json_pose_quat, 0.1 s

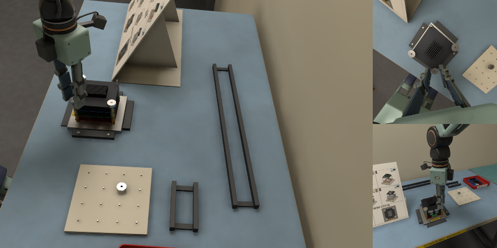R 376 103 97, 0 0 -100, 80 -60 0, 27. Base. Camera 585 -499 675, 6 68 -73, 100 1 9
{"arm": {"position": [0.376, 0.103, 0.097], "rotation": [0.000, 0.894, 0.448, -0.001], "gripper": 0.027}, "base": [0.000, 0.000, 0.000]}

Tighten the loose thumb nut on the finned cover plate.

{"arm": {"position": [0.376, 0.103, 0.098], "rotation": [0.001, 0.768, 0.641, 0.000]}}
